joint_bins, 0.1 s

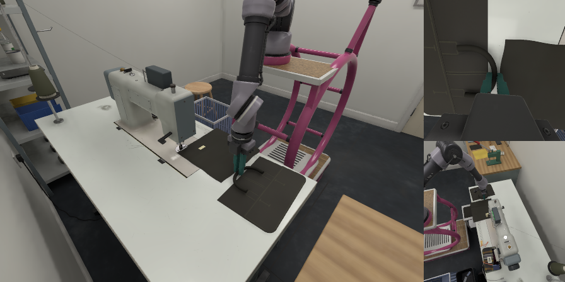R joints -22 61 1 98 -8 24 19, 747 132 775, 0 0 -100, 0 -100 0, 10. Camera 1191 431 1287, -58 -56 -59, -69 72 -1

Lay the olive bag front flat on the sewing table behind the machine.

127 124 128 128 127 132 127 0
